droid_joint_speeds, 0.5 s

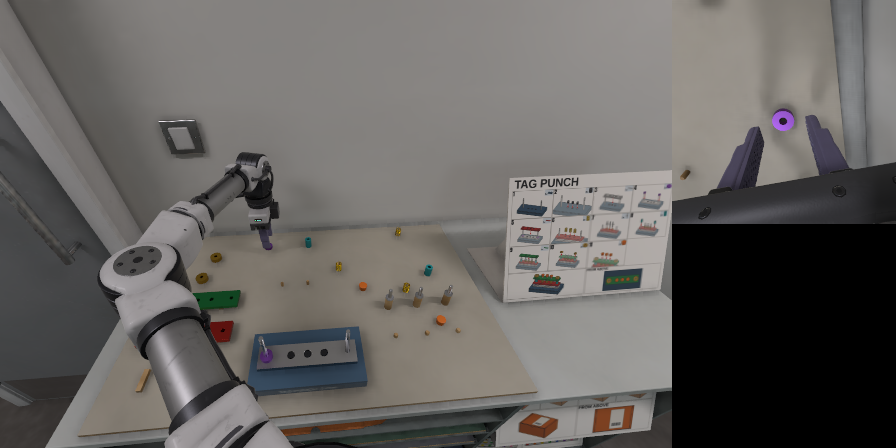R joints -45 94 94 64 -96 -89 71, 868 140 926, -2 0 -100, 100 0 -2, 44. Torso joints 657. Base. Head -5 39. Camera 256 -7 1460, 78 -7 -63, -8 -100 0

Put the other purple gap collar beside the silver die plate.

[0.00, -0.03, 0.01, 0.00, 0.02, 0.02, 0.00, 0.60, 0.000, 0.000, 0.000, 0.000, 0.00, 0.00]
